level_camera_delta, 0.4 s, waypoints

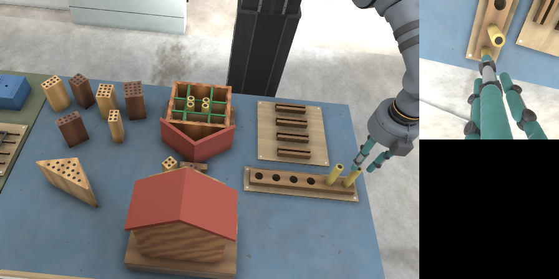R 439 722 454, 0 100 0, -82 0 57, 32. Base. Camera 1666, 5 81 58, 100 -6 0

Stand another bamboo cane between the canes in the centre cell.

R503520499500500500500 B500500500
